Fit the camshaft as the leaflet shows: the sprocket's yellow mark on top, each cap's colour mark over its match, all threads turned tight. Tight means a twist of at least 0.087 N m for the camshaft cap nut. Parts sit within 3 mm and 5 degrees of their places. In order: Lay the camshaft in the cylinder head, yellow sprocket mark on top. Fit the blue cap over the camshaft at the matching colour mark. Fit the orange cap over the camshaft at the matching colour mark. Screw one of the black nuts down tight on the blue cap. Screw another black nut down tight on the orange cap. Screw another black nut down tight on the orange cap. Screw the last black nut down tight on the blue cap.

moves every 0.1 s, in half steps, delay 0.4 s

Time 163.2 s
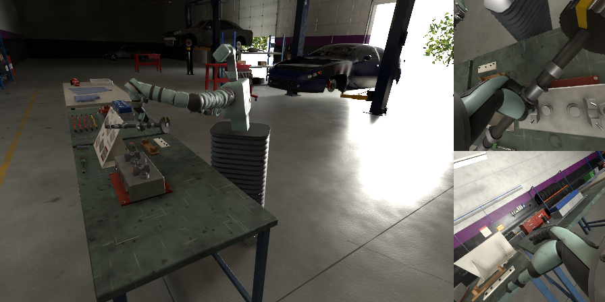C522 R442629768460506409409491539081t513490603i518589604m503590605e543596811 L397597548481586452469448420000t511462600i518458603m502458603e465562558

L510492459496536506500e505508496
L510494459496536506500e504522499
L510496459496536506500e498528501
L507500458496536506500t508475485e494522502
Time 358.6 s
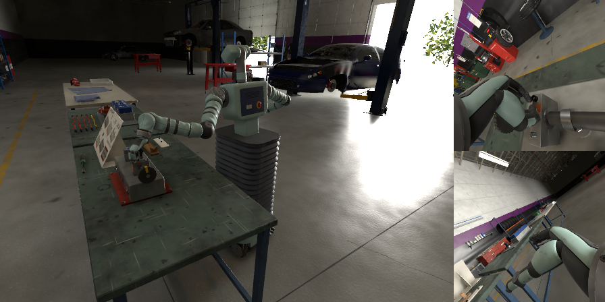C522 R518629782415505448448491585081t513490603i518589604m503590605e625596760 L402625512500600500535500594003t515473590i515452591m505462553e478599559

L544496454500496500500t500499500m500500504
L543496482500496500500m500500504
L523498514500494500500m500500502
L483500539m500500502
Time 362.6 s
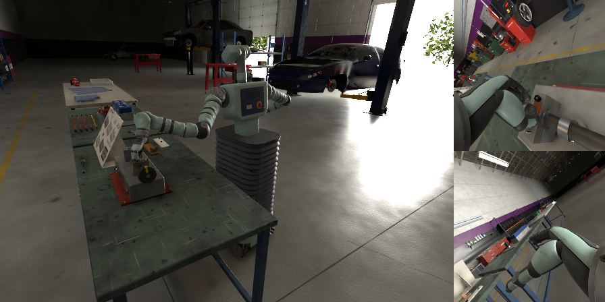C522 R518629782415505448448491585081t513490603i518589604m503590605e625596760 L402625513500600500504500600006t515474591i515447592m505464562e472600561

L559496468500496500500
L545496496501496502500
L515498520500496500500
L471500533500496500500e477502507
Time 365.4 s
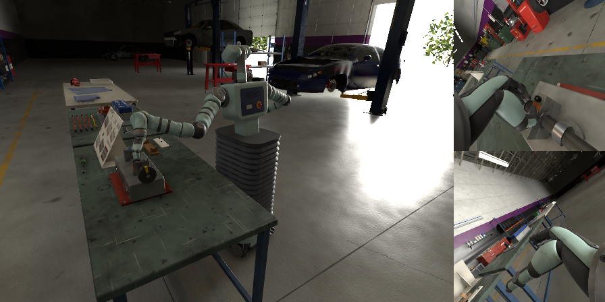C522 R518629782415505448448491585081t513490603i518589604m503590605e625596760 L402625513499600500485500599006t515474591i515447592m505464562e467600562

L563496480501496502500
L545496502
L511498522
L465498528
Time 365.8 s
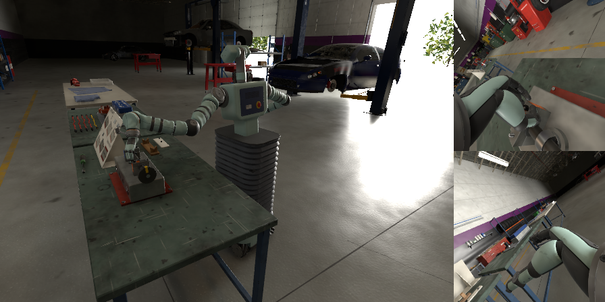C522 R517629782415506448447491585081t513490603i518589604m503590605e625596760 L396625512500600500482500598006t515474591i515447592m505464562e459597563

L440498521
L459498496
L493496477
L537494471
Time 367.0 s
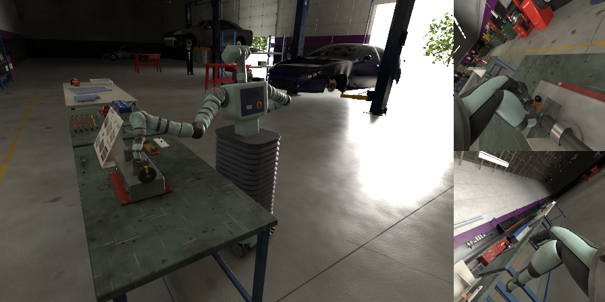C522 R518629782415505448448491585081t513490603i518589604m503590605e625596760 L402625514499600500481500598006t514474590i515447592m505464562e465601563

L563496480
L545496502
L511498522
L467498527
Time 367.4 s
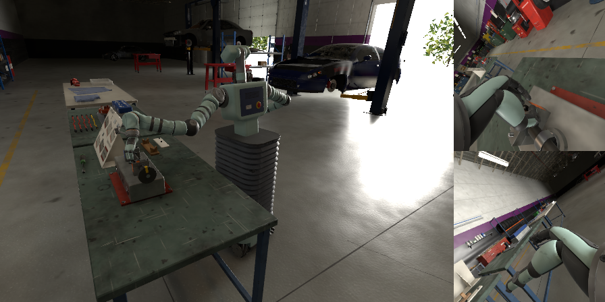C522 R517629782415506448447491585081t513490603i518589604m503590605e625596760 L396625512500600501480499598005t514474590i515447592m505464562e458597564

L440498521
L458496499
L493496477
L537496471e532492483
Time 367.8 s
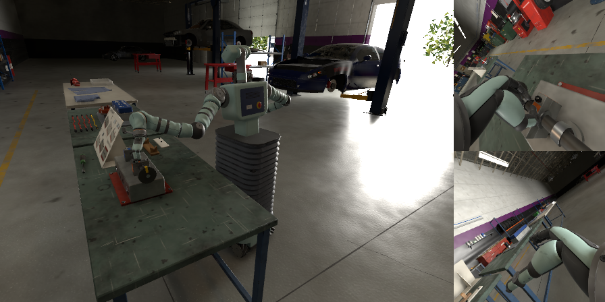C522 R518629782415505448448491585081t513490603i518589604m503590605e625596760 L402625513499600500481500598006t514474590i515447592m505464562e465601563

L563496480
L545496502
L511498522
L465498528
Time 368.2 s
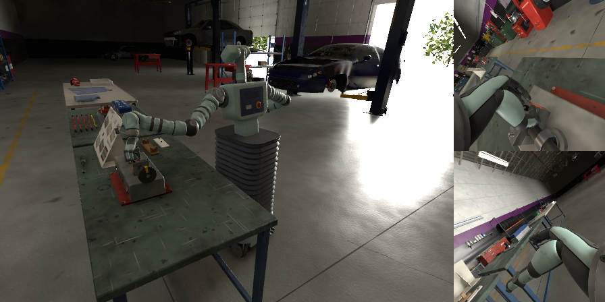C522 R517629782415506448447491585081t513490603i518589604m503590605e625596760 L396625512500600501480499598006t514474590i515447592m505464562e458598564

L440498521
L459496496
L493496477
L537496471
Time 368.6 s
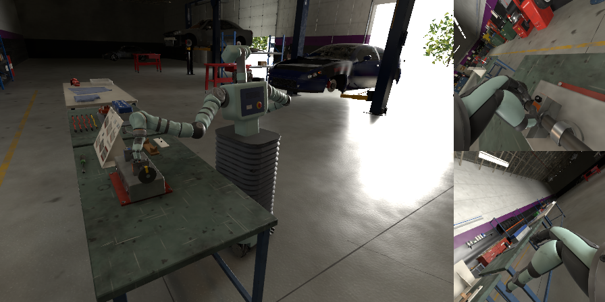C522 R518629782415505448448491585081t513490603i518589604m503590605e625596760 L402625513500600500481500598006t514474590i515447592m505464562e466601562

L563496480
L545496502
L516498522
L485498524
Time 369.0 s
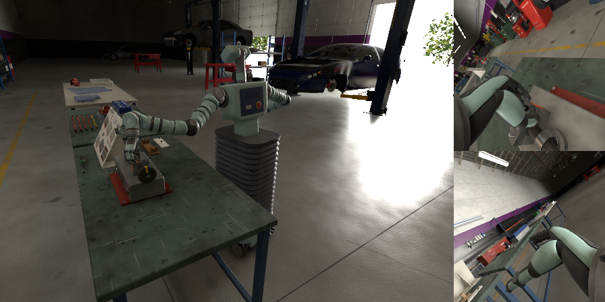C522 R517629782415506448447491585081t513490603i518589604m503590605e625596760 L396625512500600501480499598006t514474590i515447592m505464562e458597563

L467498515
L461498510
L464496505
L479496492
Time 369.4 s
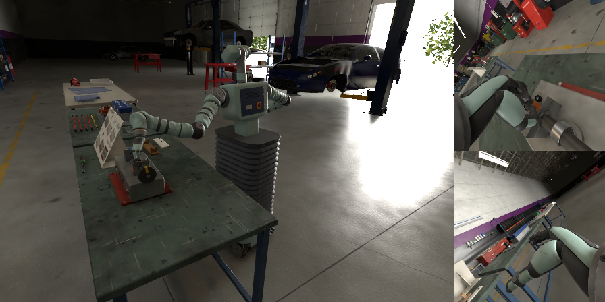C522 R518629782415505448448491585081t513490603i518589604m503590605e625596760 L403625513499600500481500598006t514474590i515447592m505464562e465601563

L499496477
L520496477
L535496485e532500488
L541496491
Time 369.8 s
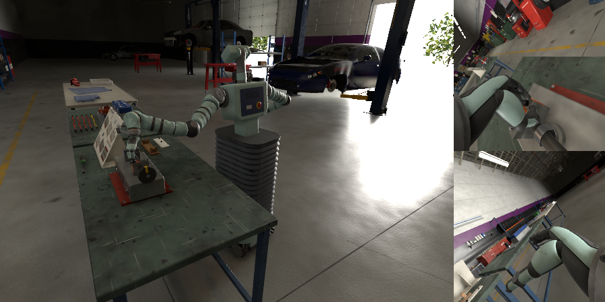C522 R518629782415506448448491585081t513490603i518589604m503590605e625596760 L395625514500600501480499598006t514474590i515446592m505464562e459599564

L539498496t499499500
L526498509t497496499
L509498520t499497499
L499498517
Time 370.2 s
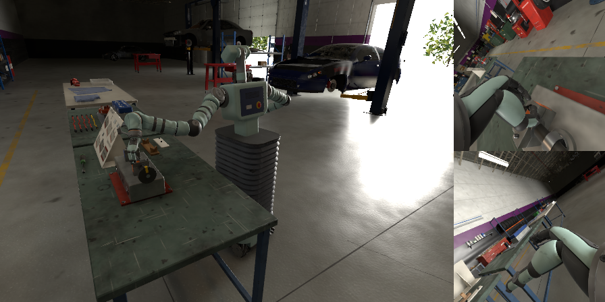C522 R518629782415505448448491585081t513490603i518589604m503590605e625596760 L399625511499600501481499598008t517476591i515447592m505464562e461597563

hold
hold
hold
hold
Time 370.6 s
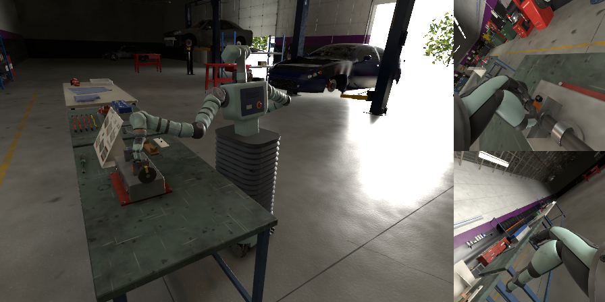C522 R518629782415505448448491585081t513490603i518589604m503590605e625596760 L403625513500600500481500598006t514474590i515447592m505464562e466601562

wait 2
L496498499500510500500
L489498497498520501500
L486496494498522501500
L486496494500522500500
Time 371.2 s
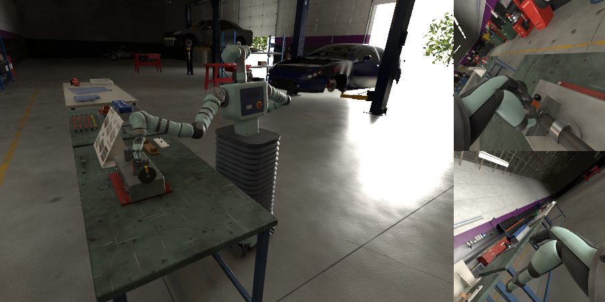C522 R518629782415505448448491585081t513490603i518589604m503590605e625596760 L403625513500600501481499598005t514474590i515447592m505464562e466601562

L493498498500514500500
L498498501
hold
hold
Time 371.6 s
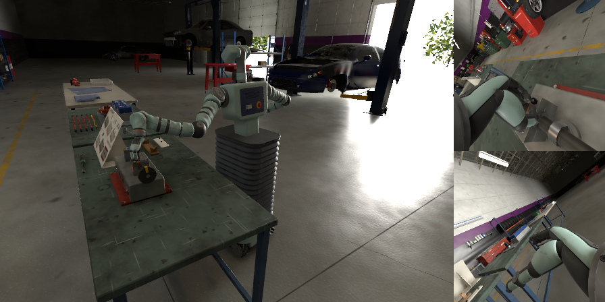C522 R518629782415505448448491585081t513490603i518589604m503590605e625596760 L400625513500600500494500600005t514474590i515447592m505464562e467600562

L502496499500498500500i500503500
L502496499500496500500t500497500i500505500
L502498499500498500500i500505500
L500498500500502500500t501497500i501505500
Lt500499500i500500499
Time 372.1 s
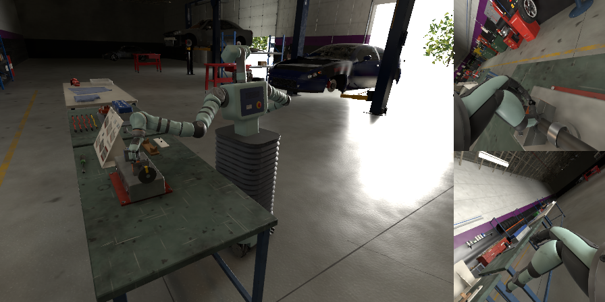C522 R518629782415505448448491585081t513490603i518589604m503590605e625596760 L399625513500600500498500600005t514474590i515447592m505464562e467599561

L501496502500506500500t501493496i502508495m500500499
L503498501500526500500t502485491i503516489m500500497
L502498499500548500500t503480486i504521484
L500498500500556500500t503481487i504521484m500500497
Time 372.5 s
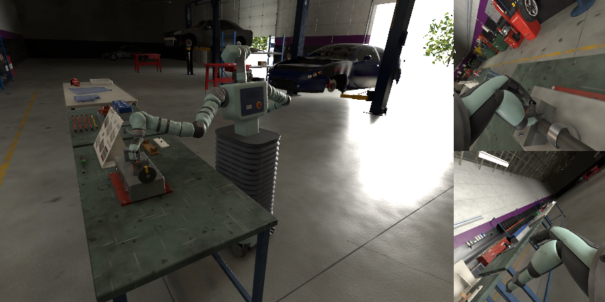C522 R518629782415505448448491585081t513490603i518589604m503590605e625596760 L399625512500600500497500600001t514471591i515451593m505464562e467599561

L500498500500558500500t502480487i504521484m500500497
L498498501500558500500t502480487
L498498501500558500500m500500497
L498498501500558500500
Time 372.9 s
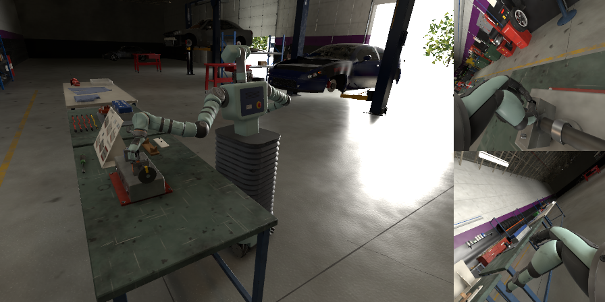C522 R518629782415505448448491585081t513490603i518589604m503590605e625596760 L400625512500600500517500599000t515470590i516452592m505464560e472598560

L498498501500554500500
L498498501501534502500i505522483m500500498
hold
L501498502500502500500
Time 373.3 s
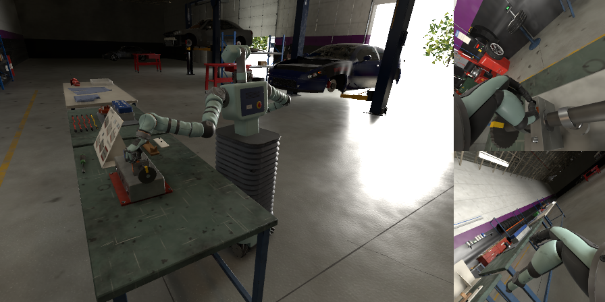C522 R518629782415505448448491585081t513490603i518589604m503590605e625596760 L399625512500600500557500582000t515469590i515451592m505464557e480598558

Lt502480486m500499499
Lt502484490i504517488
Lt500494497i501507497
Lt500501500i500499500m500501501
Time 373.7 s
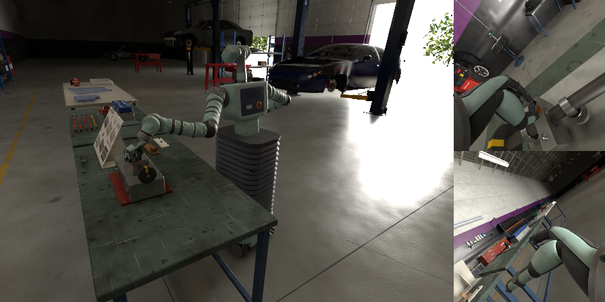C522 R518629782415505448448491585081t513490603i518589604m503590605e625596760 L399625512499600500576501564000t515469590i515452592m505464554e482597558

Lt500502500
Lt500503500i500498500
Lt500503500i500498500
Lt500505500i499494499m500500501
Lt499505500i499494499m500500504
